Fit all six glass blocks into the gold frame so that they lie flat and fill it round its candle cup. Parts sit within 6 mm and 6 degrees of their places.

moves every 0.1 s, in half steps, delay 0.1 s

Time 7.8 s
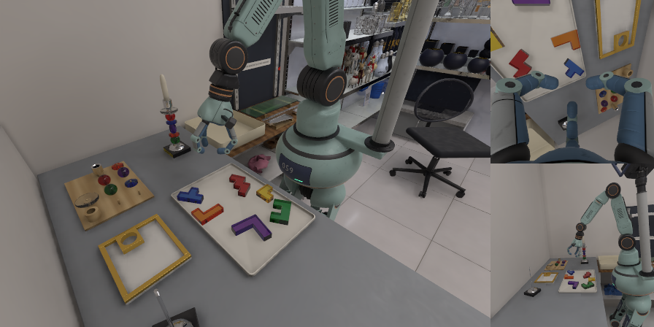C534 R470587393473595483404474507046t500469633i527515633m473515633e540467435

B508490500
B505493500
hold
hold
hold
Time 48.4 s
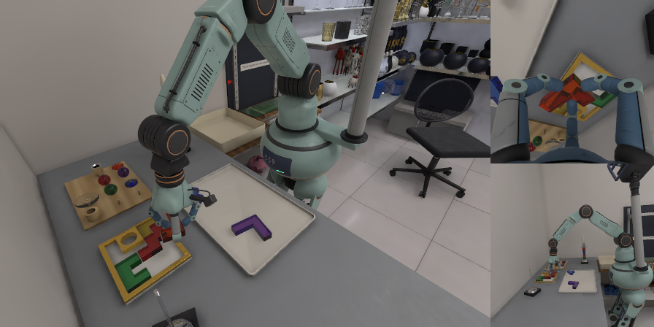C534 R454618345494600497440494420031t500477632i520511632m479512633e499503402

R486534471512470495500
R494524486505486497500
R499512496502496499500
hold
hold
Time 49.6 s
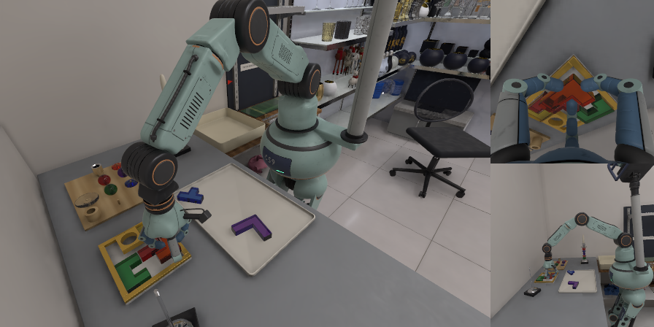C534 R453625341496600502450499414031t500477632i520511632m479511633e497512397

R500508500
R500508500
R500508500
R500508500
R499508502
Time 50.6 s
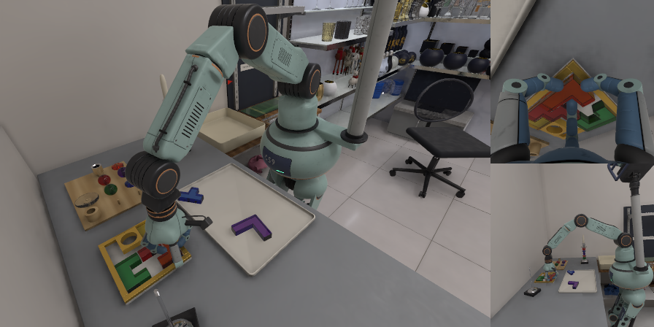C534 R453630341496600502450499414031t500477632i520511632m479511633e496514396

hold
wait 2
R499500502t500508496i488496494m513493492
Rt500501500i499500500m501500500
Rt500498500i502501500m498501500
Rt500495500i504502500m496502500
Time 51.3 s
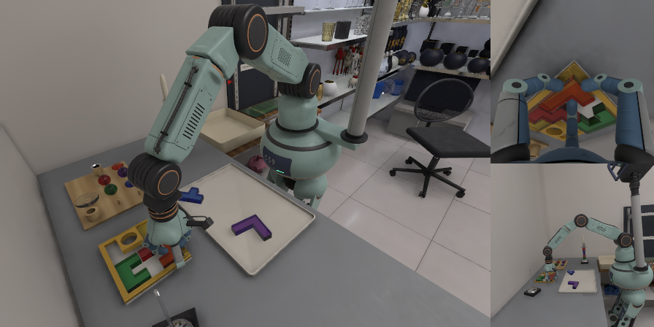C534 R453630341496600502450499413031t500477633i520511633m479512634e496514396

Rt500493501i506503500m495503500
Rt500495500m496503499
Ri503502500
Ri501501500m500501499
hold
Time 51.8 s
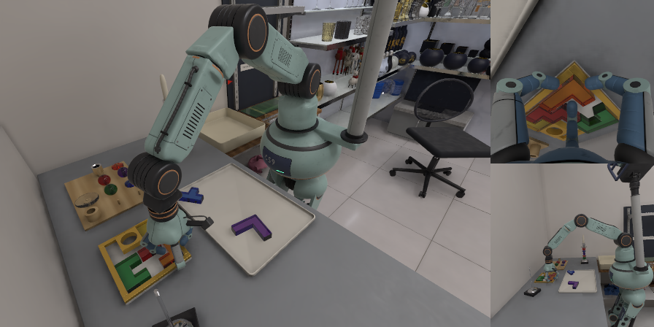C534 R453630341496600502450499413044t500470633i526515633m474515633e496514396

hold
R500490500t500497501i502502501m498501501
R499478502499498502500
R501468519492494506500i502501501
R502462538482486511500
R504460559476470520500m499500500
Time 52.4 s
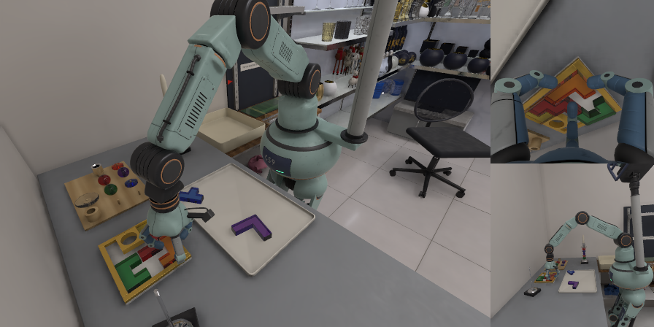C534 R453624345491599495456491411049t500467633i528516634m472516633e498505401

R504462574476456526500
R504464578484446527500
R504470572497442526500
R502480567508438523500
R501492563515436519500
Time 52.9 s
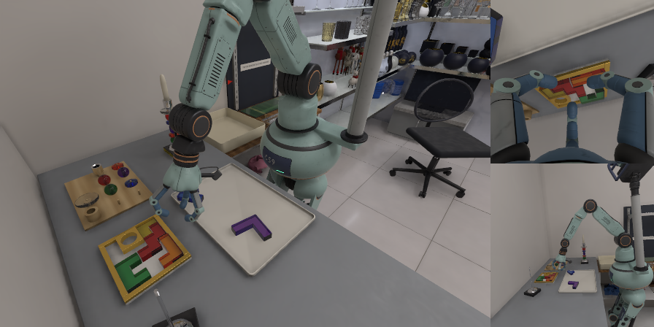C534 R454615366477594476514478403049t500467634i528516634m472516633e504487418

R500502566521436512500
R498510570527436508500
R497520576532440497500
R496526578533448487500
R495528576531458480500
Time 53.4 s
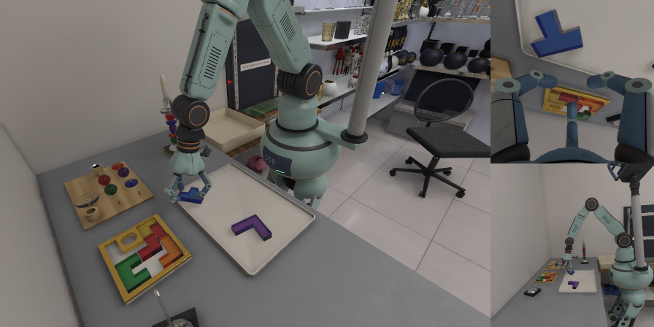C534 R453619384487598488561499420049t500467634i528516634m472516633e500486423

R496526565526468476500
R497524547518480482500
R499518525509490492500
R502510509503496497500
hold
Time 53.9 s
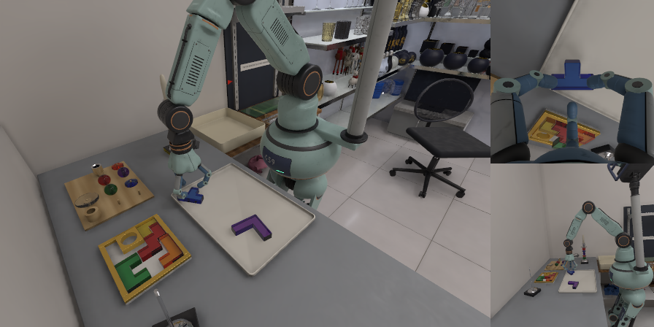C534 R453624395500600500573500432049t500467634i528516634m472516633e494490423

hold
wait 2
R499516502
R499530502
R501530502
R500520500
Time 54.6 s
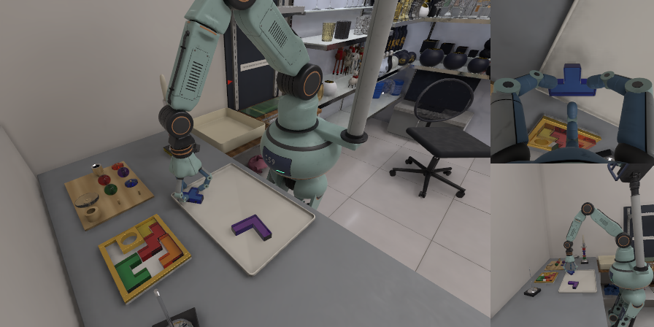C534 R453629395500600500573500432049t500467634i528516634m472516633e491493422

R500514500
R500510500
hold
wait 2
Rt500505499i496498499m504498499
hold
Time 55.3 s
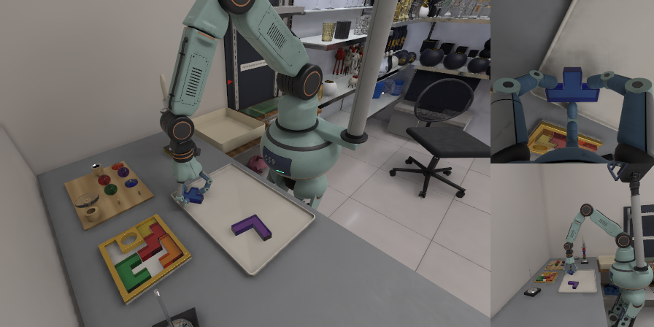C534 R453631396500600500573500432049t500467634i528516634m472516633e490494421

hold
Ri495497500m505497500
Rt500504500
Rt500507500i495497500m504497500
Rt500505500i495497500m500500499
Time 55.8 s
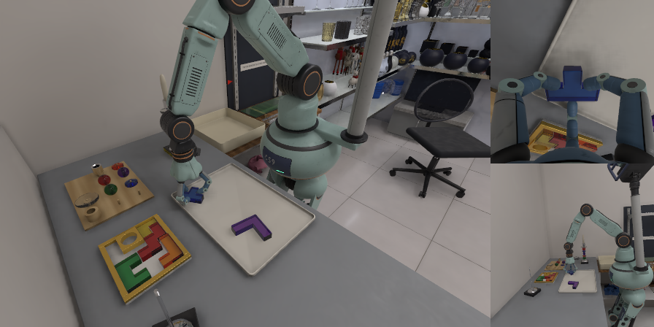C534 R453631396500600500573500432037t500473633i522513633m477513633e490494421

Rt500499499i495497499
Rt500497499i494497499m500500499
Rt500502498i495498497m507496497
Rt500510495i487493491m515492492
Rt500516491i480490484m522488485
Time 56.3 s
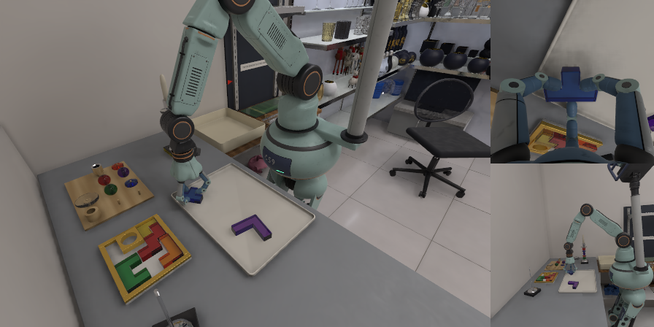C534 R453631396500600500573500432033t500475632i519510633m476513633e490494421

Rt500513493i483491487m518491489
Rt500512494i484491488m517491490
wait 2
R500490500
R500476500499502502500
R499458496493512509500
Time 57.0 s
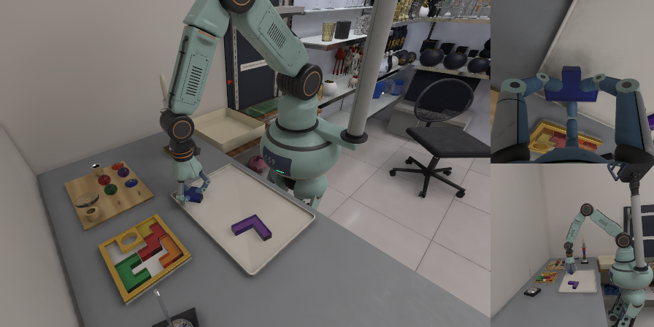C534 R453629395500600500573500432032t500475633i519510633m477513632e492493422

R501446490487522515500
R500442479479538521500t500514492i482490486m518491489
R498448470471552523500t500515491i480489484m520489487
R496454457468562516500t500517490i478488482m522488485
R494460448469566506500
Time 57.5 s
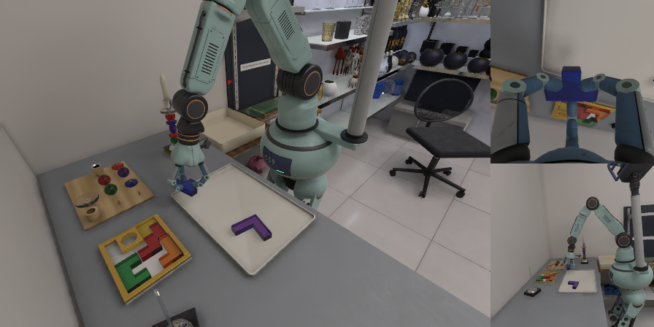C534 R452615388479596483541493409032t500475633i519510633m477513632e503482428

R490470441472568496500
R489478437474570488500t500517489
R486486432477570485500
R486492427478570481500
R484500425479570479500
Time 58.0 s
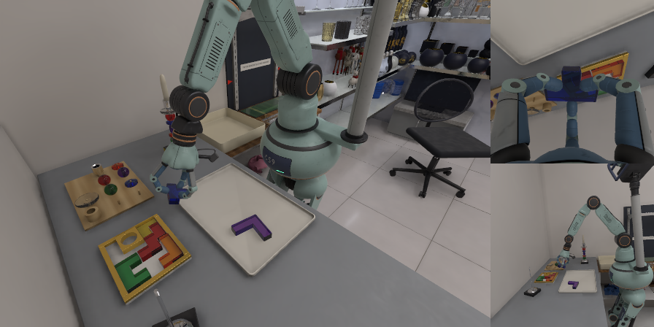C534 R449609370475594477476471407032t500475633i519510633m477513632e505483423

R485508423481568478500
R481514420488568476500
R480520419495568474500
R478528417502566471500
R478534419509562469500
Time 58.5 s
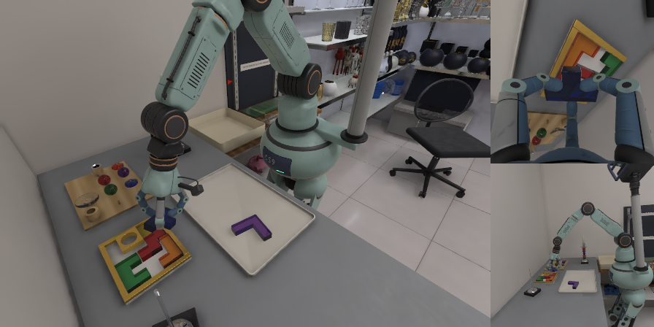C534 R444614349485597484420478444032t500475633i519510633m477513632e498497409

R478536425515556471500
R479534436517544478500
R487526459515528485500
R493518479508514494500
R496508493502506499500m522489486
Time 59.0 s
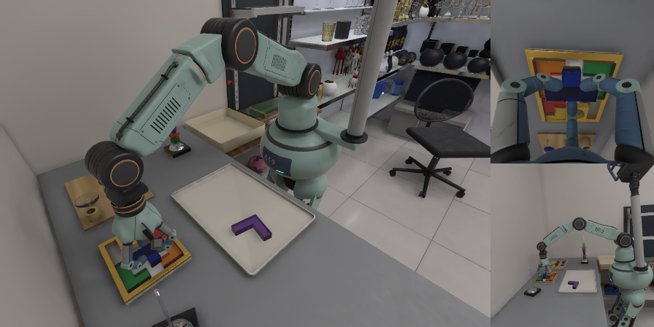C534 R440622335500600500403500475032t500476633i519510633m477513632e490522395

hold
hold
hold
hold
R498502499
R499504498501500498500
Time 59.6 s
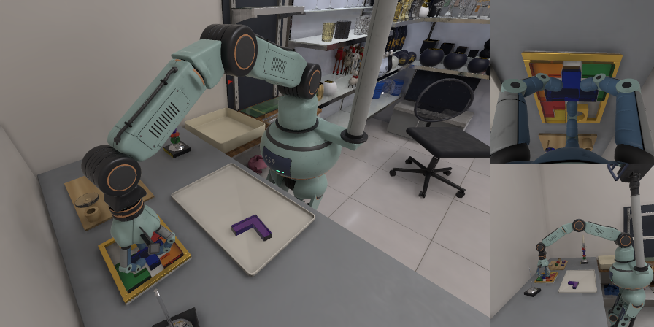C534 R440623335500600500403500476032t500476633i519510633m477513632e490523395

R499508498
R498508499
R499510502
R500510500
R500512500
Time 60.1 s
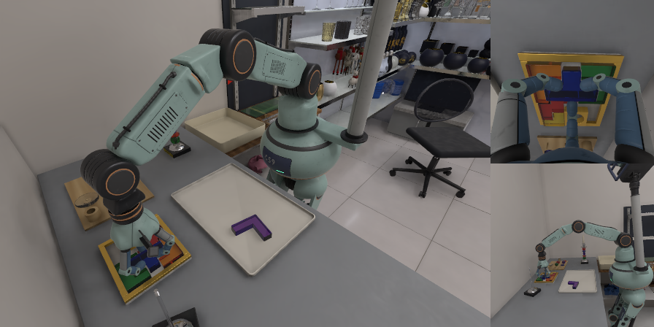C534 R440625335501600501403501476032t500476633i519510633m477513632e489526394

R500510500
R500508500
R500506500
R500504500
hold
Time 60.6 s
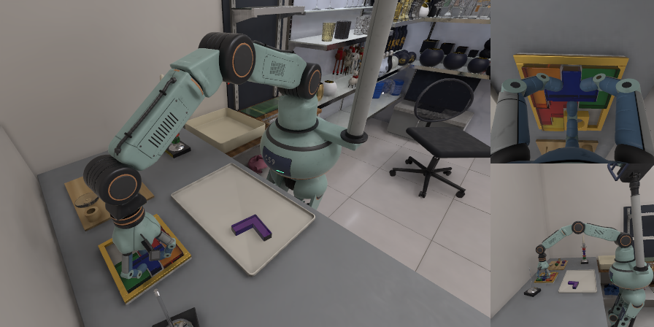C534 R440628335501600501403501476032t500476633i519510633m477513632e489527394

hold
R500500500t500513492i483490488m517492491
Rt500505498i494496497m506497498
Rt500499500i501500500m499500500
R500500500501502498500t500497500i503502500m497502500
Rt500494500i505503500m495503500
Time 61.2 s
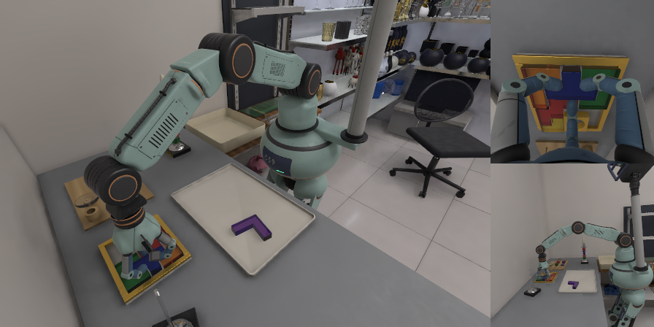C534 R440628335501600501403501476034t500475633i520510633m477513633e489527394

R500500500500500500500t500494500i508505500
Ri506504500m498501500
Rt500499500
hold
Ri500500499
hold
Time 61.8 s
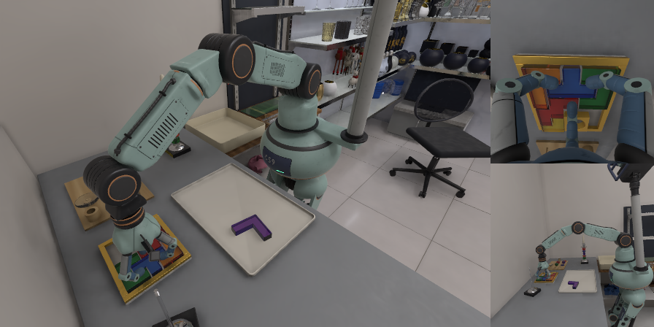C534 R440628335501600501403501476046t500469633i527515632m473515633e489527394

hold
R500490500
R504478501498498501500
R520466510492490506500
R540462522485480515500
R559464534479464523500
R573468542477450529500
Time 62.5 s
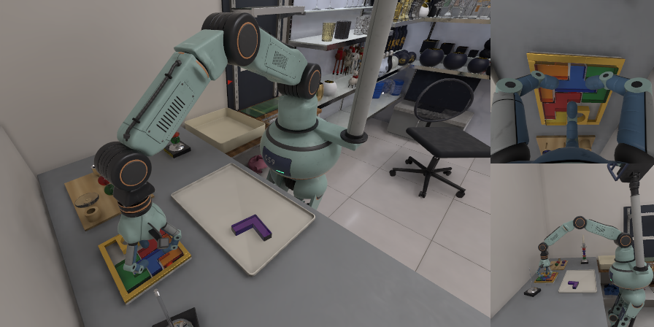C534 R447620338491599489409488461045t500469633i527515632m473515633e496507401

R577472545483440529500
R573478542490434528500
R569484536499430525500
R563490533506430523500
R558496529511430520500
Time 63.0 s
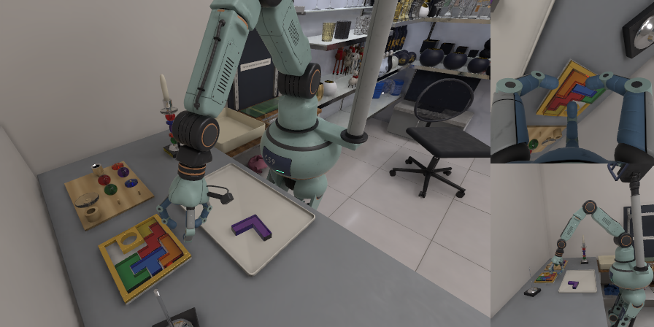C534 R464614348480594473447466422045t500469633i527515632m473515633e509488412

R556502529513428518500
R554506528516430517500
R556510529518428516500
R561514528522428510500
R563518528525430507500
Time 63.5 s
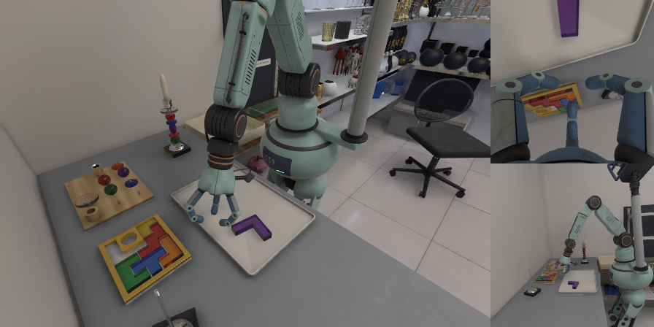C534 R480615356483595473514475404045t500469633i527515632m473515633e515484414

R566522530529434500500
R570524533533438493500
R570522533532444489500
R563520528529456487500
R546520522519472491500
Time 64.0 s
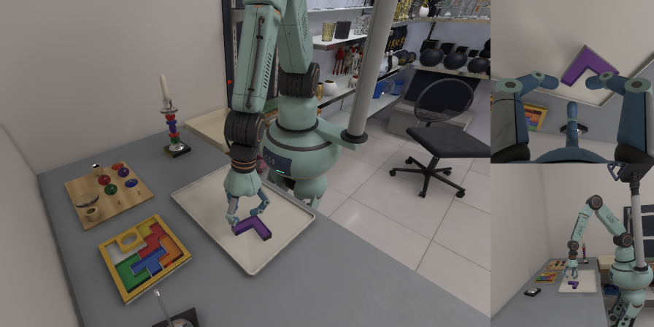C534 R498621365497600494565497424045t500469633i527515632m473515633e518485410

R526518512510486495500
hold
R502502501
R500500500500500500500
hold
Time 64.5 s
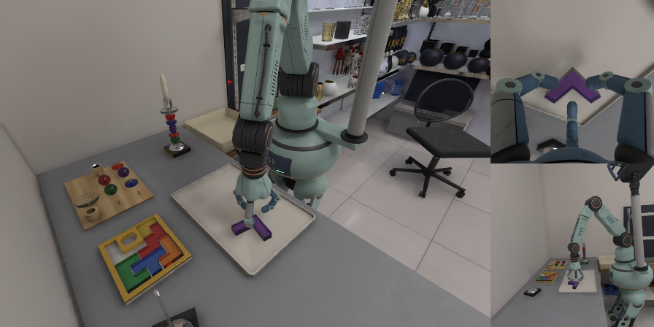C534 R504624367500600501572500431045t500469633i527515632m473515633e519486408

hold
R500500500500494500500t500498500i502501501m499501500
R498500499500488500500
R498500499500482500500
R498500499500480500500
R498500499500484500500
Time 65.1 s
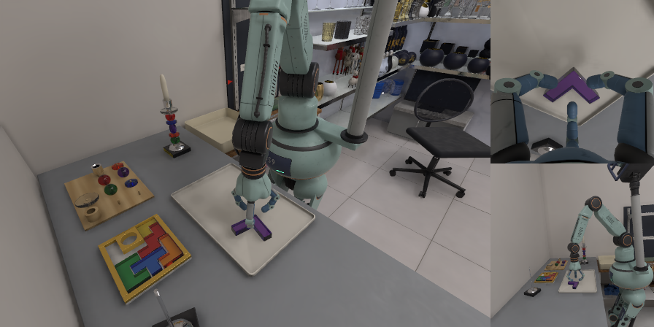C534 R503624367500600501579500439049t500467633i528516633m472516633e519486408

R498500499499490502500
R500500500499494502500
R500500500
hold
hold
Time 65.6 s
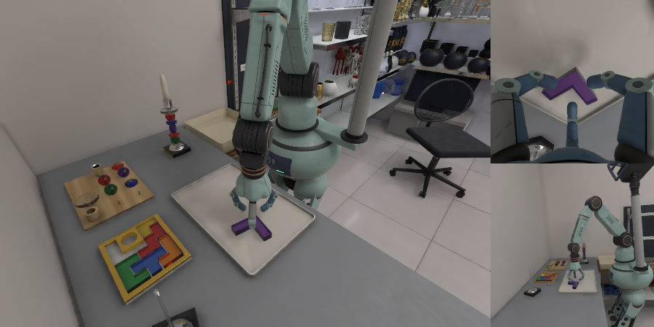C534 R503624367499600500583501445049t500467633i528516633m472516633e519486408

hold
R500514500
R500528500499500498500
R498530499
R498524499
R500516500
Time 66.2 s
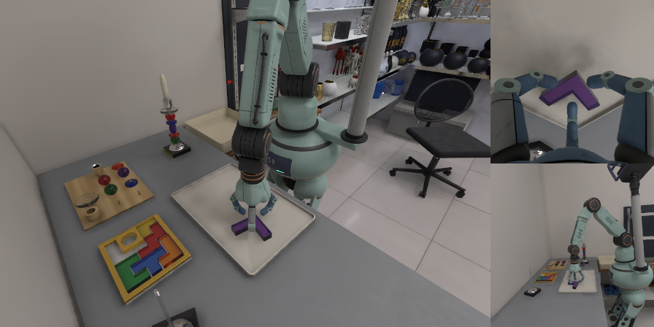C534 R503630367501600500583499445049t500467633i528516633m472516633e517490404

R502510501
hold
hold
hold
Rt500505500i496498500m504497500
hold
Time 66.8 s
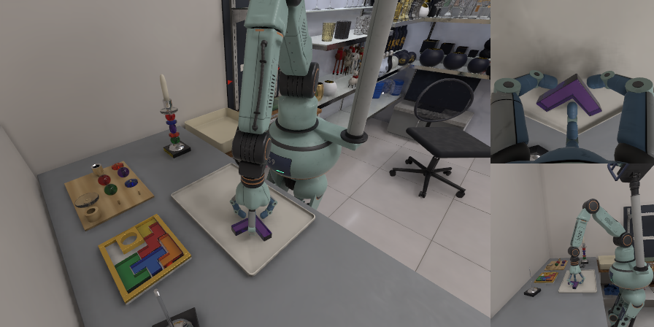C534 R503631367501600500583499445048t500468633i528515633m473516633e516491403

hold
Rt500504500i495497500m505497500
Rt500507500i495497500m505498500
Ri495497500m505498500
Ri499500499m501500499
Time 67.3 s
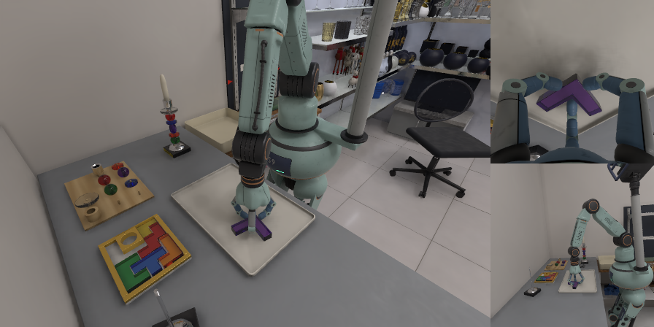C534 R503631367501600500583499445033t500477633i522512634m478512633e516491403

Rt500501498i494497497m505497497
Rt500507494i485492490m514492491
Rt500513491i478488484m521488485
Ri480490485
Rt500510494i484493490m517491489
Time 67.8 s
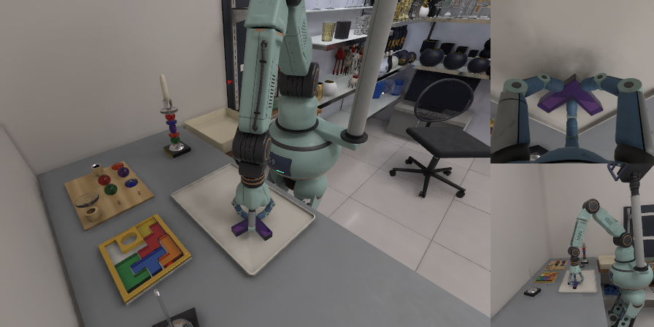C534 R503631367501600500583499445031t500477632i521511632m479512633e516491403

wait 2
R500488500
R498474499499502502500
R491456495495510503500
R482442491489522503500
R468440487479540507500t500511493i483492488m520490486
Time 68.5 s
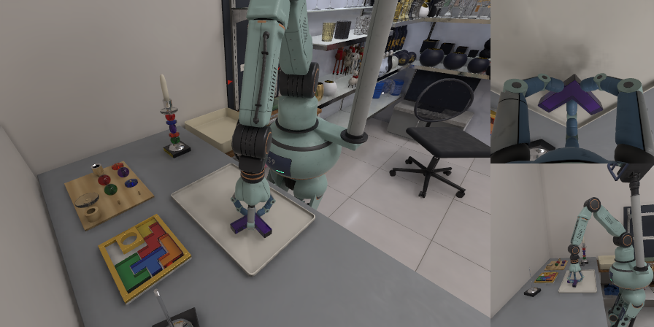C534 R502624366499600497580499440031t500477632i520511632m478512633e518485409

R454446478473556509500t500512493i481491487m522489484
R447456474471564506500t500514491i479490484m523487481
R444462471470568502500
R441470473474570497500i479490485m523488482
R437476472479570494500
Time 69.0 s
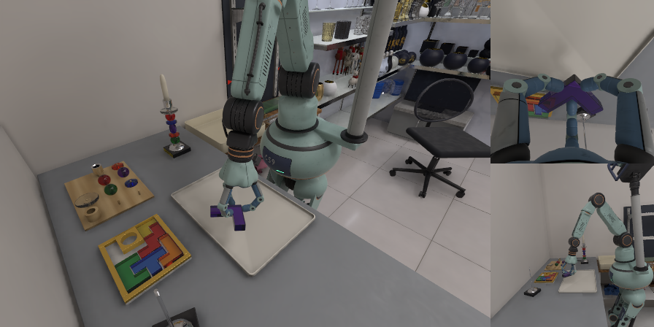C534 R488612359487596476537482409031t500477632i520510632m478512633e518480418

R436484471482570491500
R437488473483570487500
R435492473484570485500
R433496472484568483500
R432500474484570483500
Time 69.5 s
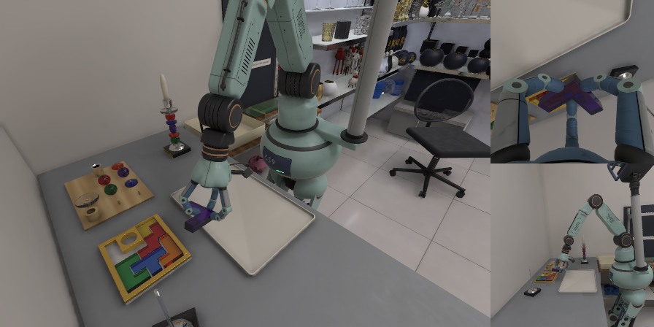C534 R470608351481594472471467410031t500477632i520510632m478512633e512484416

R430504476486570483500
R430508476489570482500
R429510478489570482500
R429512480491570481500i479491485m523487481
R425516478493570479500
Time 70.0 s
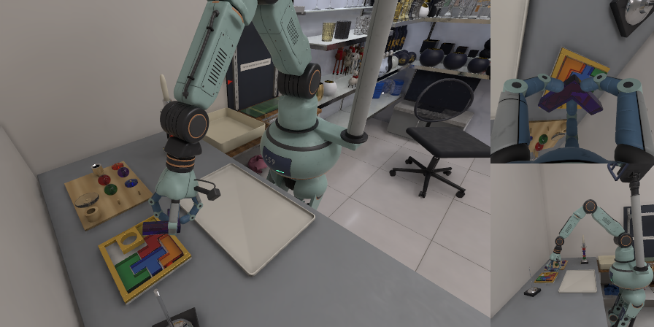C534 R449611344480595475414471459031t500477632i520511632m478512633e502493410

R425520478500568479500
R424524480504568478500
R424526482510568478500
R424528482514566479500
R434526485516556482500
